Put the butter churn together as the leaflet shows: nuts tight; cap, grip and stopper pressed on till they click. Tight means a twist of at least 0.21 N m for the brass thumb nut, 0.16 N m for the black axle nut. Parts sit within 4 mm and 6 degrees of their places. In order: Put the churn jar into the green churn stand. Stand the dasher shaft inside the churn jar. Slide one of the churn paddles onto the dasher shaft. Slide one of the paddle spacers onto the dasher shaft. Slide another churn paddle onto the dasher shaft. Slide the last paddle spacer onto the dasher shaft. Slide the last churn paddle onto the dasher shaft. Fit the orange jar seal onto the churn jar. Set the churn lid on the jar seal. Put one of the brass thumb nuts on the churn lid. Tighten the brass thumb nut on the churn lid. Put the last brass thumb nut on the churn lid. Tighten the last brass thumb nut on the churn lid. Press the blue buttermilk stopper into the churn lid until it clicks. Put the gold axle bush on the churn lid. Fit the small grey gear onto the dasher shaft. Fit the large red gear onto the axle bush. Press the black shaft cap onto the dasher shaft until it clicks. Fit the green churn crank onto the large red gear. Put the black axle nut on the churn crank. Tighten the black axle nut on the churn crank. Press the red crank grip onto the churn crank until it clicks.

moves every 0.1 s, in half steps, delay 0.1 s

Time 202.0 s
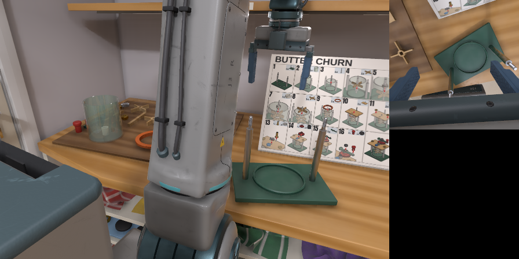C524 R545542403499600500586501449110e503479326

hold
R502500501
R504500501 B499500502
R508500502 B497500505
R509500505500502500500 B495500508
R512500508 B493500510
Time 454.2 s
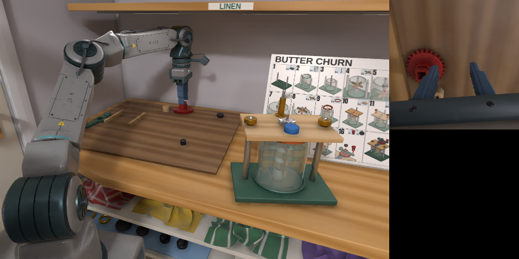C524 R486581495500600499470499404047e432538428

R496502558504512501500
R499502529502506501500
R501498511
hold
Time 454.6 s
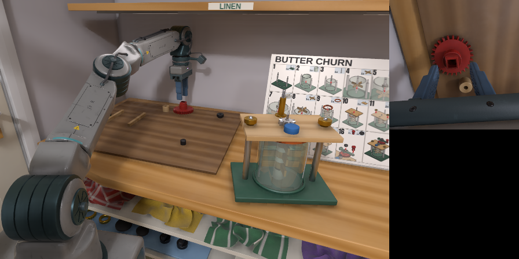C524 R485582503500600499465499406047e442543430

R500498500502500501500
hold
hold
R503516499
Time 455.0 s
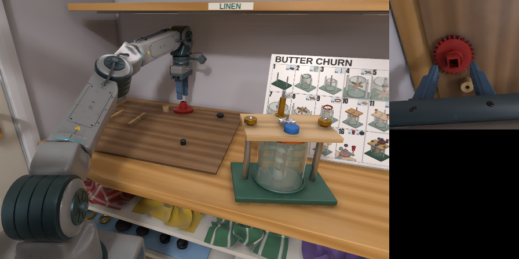C524 R485582503499600500465500406047e441543430

R504534499
R502544501
R500540500
R500532500501498498500
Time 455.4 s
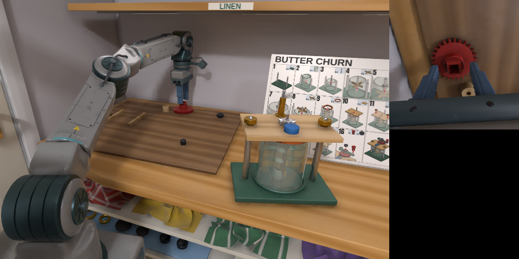C524 R486589503499600500465500406047e438544431

R500524500
hold
hold
hold
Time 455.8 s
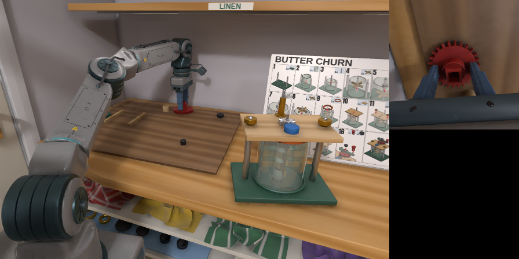C524 R486593503500600500466500406047e436545431

R500500500500500500460
R500500500500500500460
R500500500500500500466
hold
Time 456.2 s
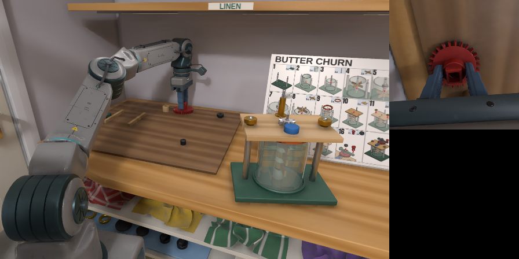C524 R486592503500600500466500406033e436545431

R500492500
R500478500
R500468500
R501468498
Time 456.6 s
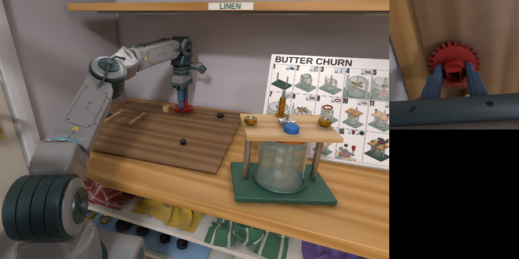C524 R486589503500600500466500406034e437544431

R500476500
hold
hold
hold
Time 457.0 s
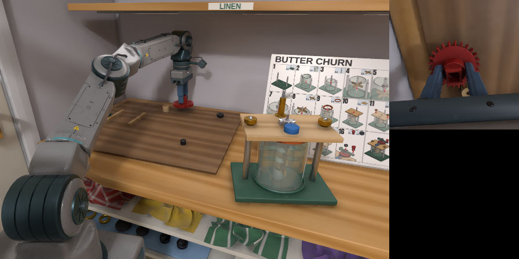C524 R486586503500600500466500406034e439543430

hold
R503496472500492500500e467486498
R505496441500480500500
R505492409500470500500
R508496391498464499500
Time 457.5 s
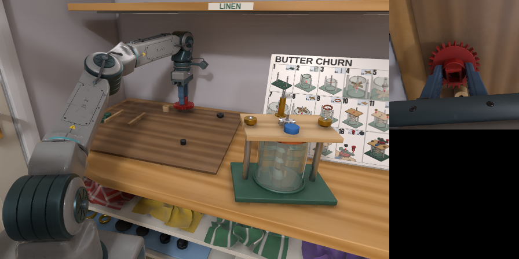C524 R486586496500600501474501403034e428537427

R511498382497460501500
R511498382497458501500e452440453
R513496382498458499500e463442452
R515494383498460499500e473442447
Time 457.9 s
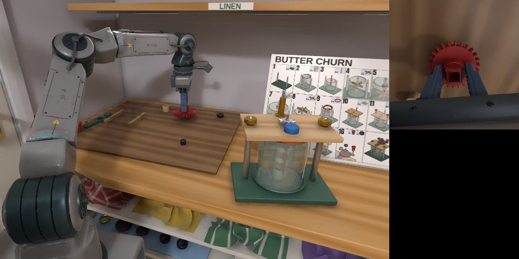C524 R489586472500600501502501400034e418524418

R518488382498460499500e485438443
R519484384498458499500e495438439
R522476387498458499500e504438436
R528468389497460501500e514442433
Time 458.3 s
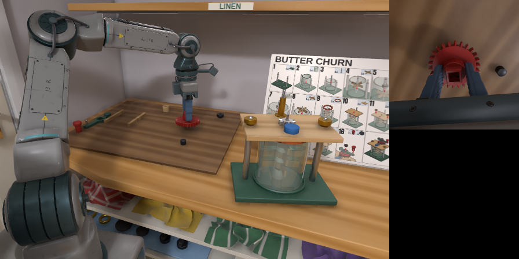C524 R492583449500600501531500405034e416511405

R534458395497460501500e522444432
R538448403498458499500e527448429
R543436413500458500500e533452431
R551426422500460500500e540460437
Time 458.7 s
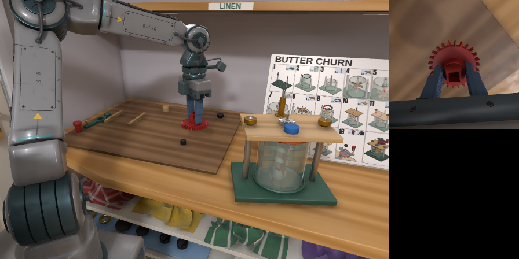C524 R499575428500600500557500418034e421500391

R557418436498460499500e545470447
R560414446498460499500e549478459
R565414456500460500500e553488473
R569414462500460500500e558496490
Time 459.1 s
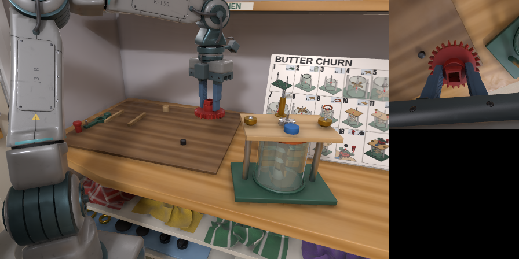C524 R511558416500600500578500437034e431495382

R574418465498460499500
R580424467498460499500
R586436463500460500500
R590448458500460500500
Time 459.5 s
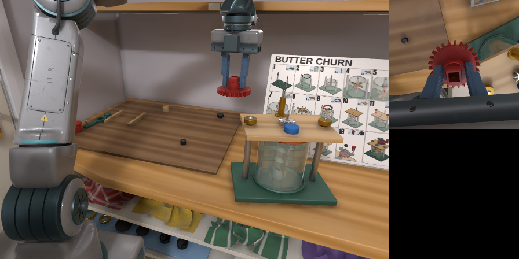C524 R529540408500600499594500466034e446497383

R590466451500462500500
R584484448500466500500e583526504
R567500455500472500500e563522502
R547506467501480498500
